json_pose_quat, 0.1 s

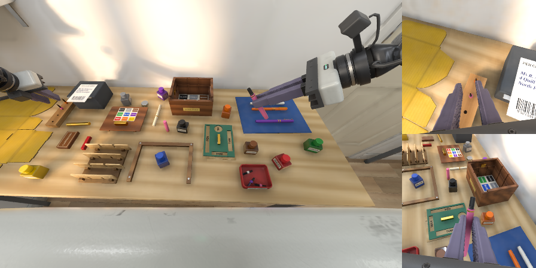R 441 -169 182, 30 64 -71, 90 -43 0, 12. L 572 620 76, 51 27 -82, 47 -88 0, 26. Base. Head 0 56. Camera 141 0 453, 56 0 -83, 0 -100 0
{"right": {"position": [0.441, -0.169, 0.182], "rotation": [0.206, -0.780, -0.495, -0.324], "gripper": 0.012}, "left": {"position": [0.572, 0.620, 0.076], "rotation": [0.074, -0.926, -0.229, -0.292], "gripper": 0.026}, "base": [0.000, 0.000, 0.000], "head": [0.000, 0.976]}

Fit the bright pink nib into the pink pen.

{"right": {"gripper": 0.000}, "left": {"position": [0.571, 0.620, 0.056]}, "head": [-0.002, 0.976]}
